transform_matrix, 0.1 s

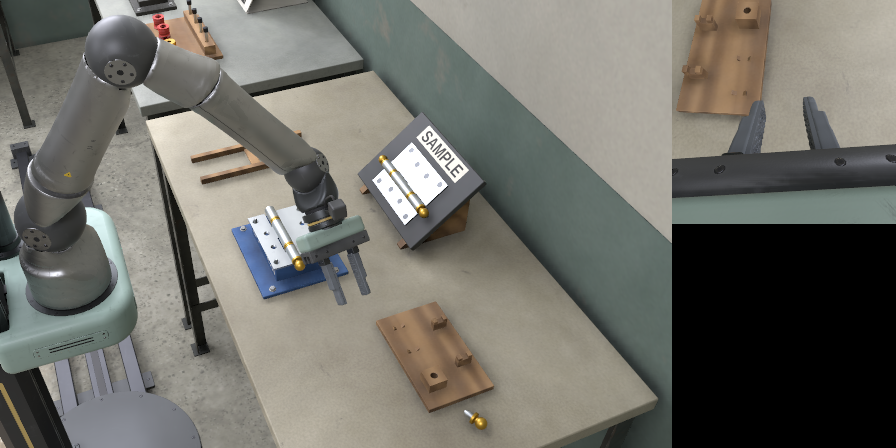R 485 -279 84, 10 -69 -71, -99 -15 0, 36. Base. Camera 133 -1073 1037, 28 68 -68, 93 -37 1
matrix: 0.111 -0.988 0.104 0.485 -0.706 -0.152 -0.692 -0.279 0.700 0.003 -0.714 0.084; gripper: 0.036
base: 0.000 0.000 0.000

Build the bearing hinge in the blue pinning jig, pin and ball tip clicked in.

matrix: 0.144 -0.979 0.143 0.506 -0.698 -0.203 -0.686 -0.328 0.701 -0.001 -0.713 0.081
